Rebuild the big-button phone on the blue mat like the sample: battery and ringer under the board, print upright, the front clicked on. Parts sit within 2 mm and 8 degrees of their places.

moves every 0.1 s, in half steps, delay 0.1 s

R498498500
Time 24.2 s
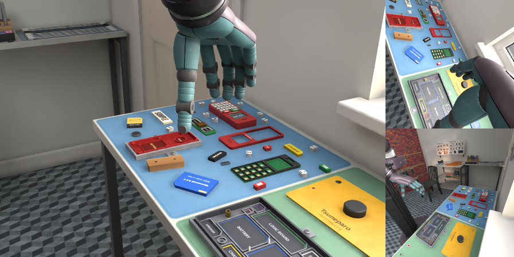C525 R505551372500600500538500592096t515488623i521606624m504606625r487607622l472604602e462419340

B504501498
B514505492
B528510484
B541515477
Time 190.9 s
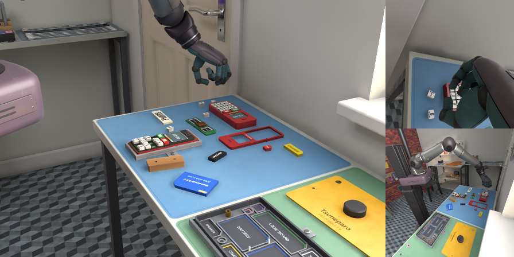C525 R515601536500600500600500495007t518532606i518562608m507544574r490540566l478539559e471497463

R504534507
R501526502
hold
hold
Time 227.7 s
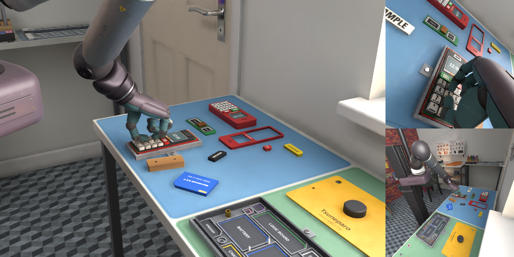C525 R478610466500600500591500541002t517534606i518557608m507545562r490542556l478541551e496499403

Rt499500500i500499500
Rt500498500i500502500
hold
Rt501499500i500503500m500499502r500499501l500499501
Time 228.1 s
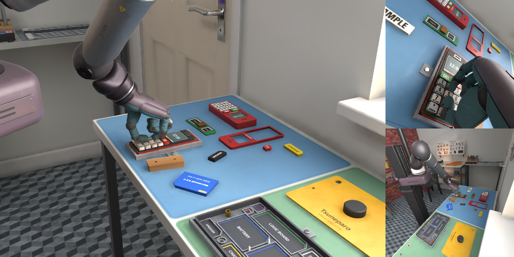C525 R478610466500600500591500541004t517533606i518558608m507545562r490542556l478541551e496499403

Rm500499505r501497503l501498503
R500496500t500501500m500500506r500499506l501498505
R498490500m500500506r500500505
R500476500m500500506r500500503
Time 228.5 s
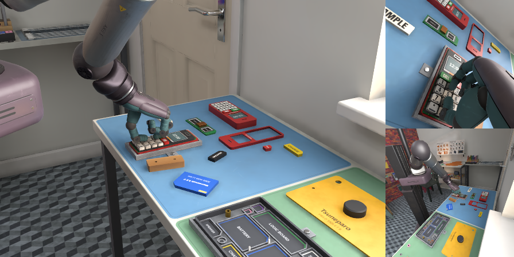C525 R478610466500600500591500541004t518533606i518560608m507544568r490540561l479539555e496499403

R498458500m500499505r500500502l500500502
R510450500i500501500r500500502e480448481
R527450506t500499500r500500502l500500502e477448474
R556462513r500500502
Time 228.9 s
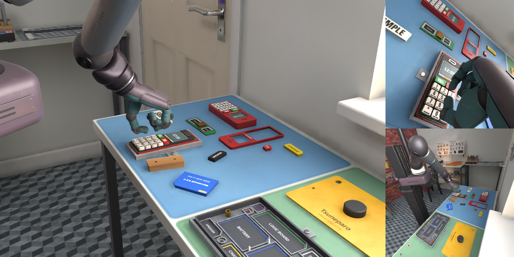C525 R479604467500600500591500541004t518533606i518561608m507543574r490540564l478539557e494493402

R589476523500502500500r500500502l501500502
R617490527
R632496531e494488488
R638498532e499498494
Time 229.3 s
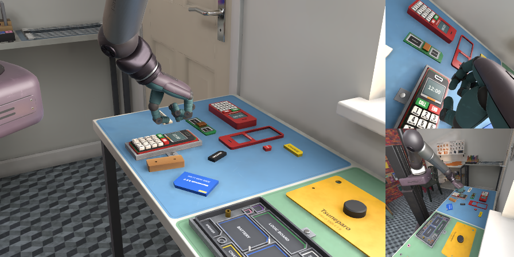C525 R493600470500600500592500540005t518532606i518561608m507543574r490540566l479539560e491487398

R638496532502502499500e501504502
R638498532e503506513
R636496532500502498500e506510520
R625500527e509518523
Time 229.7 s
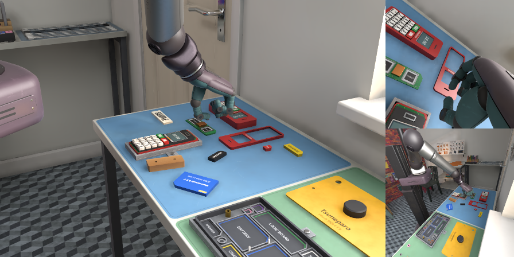C525 R516601475500600500592500540005t518532606i518561608m507543574r490540566l479539560e491487398

R608506523500502500500
R580518517
R549530511
R525536506
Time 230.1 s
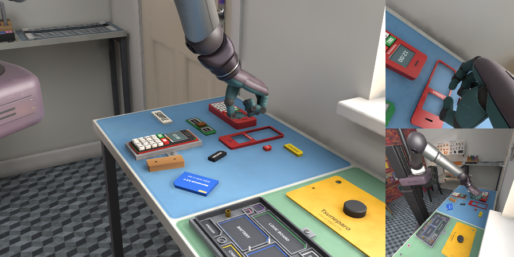C525 R533602479499600500592501539005t518532606i518561608m507543574r490540566l479539560e492490402

R508530502
R502520500
hold
hold
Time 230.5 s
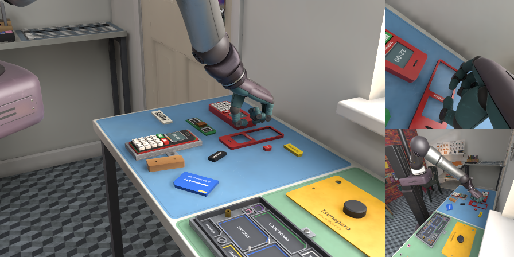C525 R535607479499600500592501539005t518532606i518561608m507543574r490540566l479539560e494494404

hold
hold
R498508500
R496520499
R498528500
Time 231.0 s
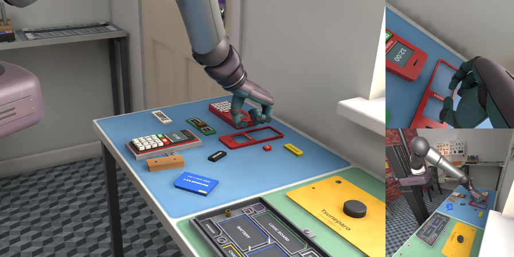C525 R535608479500600500592500539005t518532606i518561608m507543574r490540566l479539560e494495404

R498532500e510530500
R498528500e510532500
R498522500
R498514500
